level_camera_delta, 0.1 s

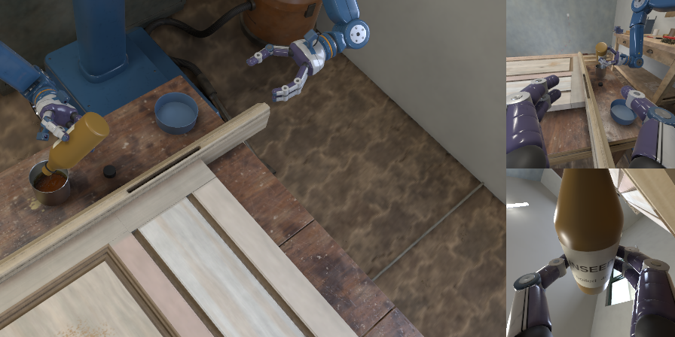R -205 1127 713, 56 -28 -78, 70 66 27, 55, tips 0 -35 145, 12 36 146, -12 37 146. L 193 1055 875, -84 18 -51, -51 6 86, 90, tips 0 54 145, 12 -53 147, -12 -53 147. Camera 1315, 13 85 51, 99 -15 0

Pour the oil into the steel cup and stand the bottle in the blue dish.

R500500500500500500485t500538485i500467491m500468492 L500500500500500500500t500500500i500500500m500500500
